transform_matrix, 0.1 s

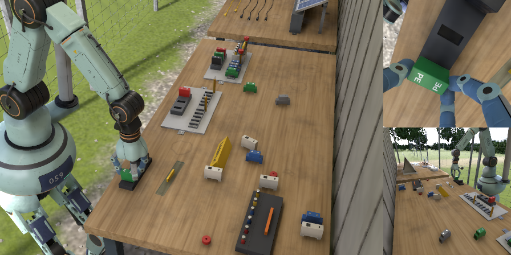R 377 50 50, 0 0 -100, 97 26 0, 26, tips 0 -51 146, 5 4 145, -5 4 146. Base. Camera 1054 -613 935, -46 65 -60, 82 57 0
matrix: -0.262 0.965 0.002 0.377 0.965 0.262 0.000 0.050 -0.001 0.002 -1.000 0.050; gripper: 0.026; thumb: 0.000 -0.051 0.146; index: 0.005 0.004 0.145; middle: -0.005 0.004 0.146
base: 0.000 0.000 0.000

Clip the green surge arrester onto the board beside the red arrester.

matrix: -0.262 0.965 0.003 0.377 0.965 0.262 0.000 0.050 -0.001 0.003 -1.000 0.058; gripper: 0.031; thumb: 0.000 -0.026 0.142; index: -0.019 -0.011 0.126; middle: 0.019 -0.011 0.125
